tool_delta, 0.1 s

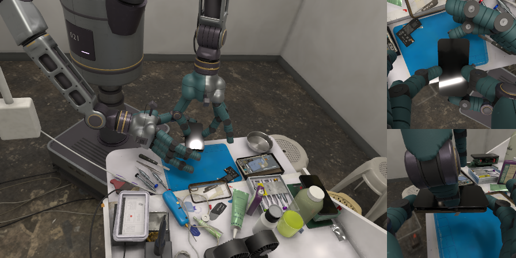R 104 704 713, 99 17 2, 2 0 -100, 137, tips 0 -86 232, 37 124 232, 0 79 234, -37 125 232. L 121 664 715, 4 98 -18, -100 3 -3, 41, tips 0 36 232, 37 -125 232, 0 -33 235, -37 -125 231. Camera 789, 11 67 73, 99 -16 0

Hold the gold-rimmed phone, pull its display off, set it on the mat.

R500500500500500500485t500530499i500500499m500453494r500500500 L500500498500500500485t500489497i500501500m500517495r500500500
